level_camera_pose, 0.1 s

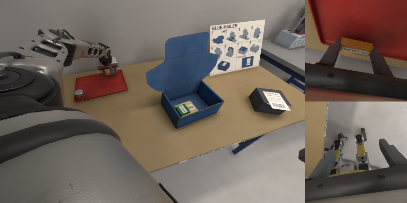R 293 209 33, 0 100 -1, 73 0 -68, 91. L -283 487 690, -15 90 41, -94 0 -35, 59. Base. Head 43 49. Camera 522, 0 75 66, 100 0 0
R573552258500600499573500432091 L429622422485590541406500465059 B500500500 E500500

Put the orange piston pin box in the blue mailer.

L431613419483590541408500462055
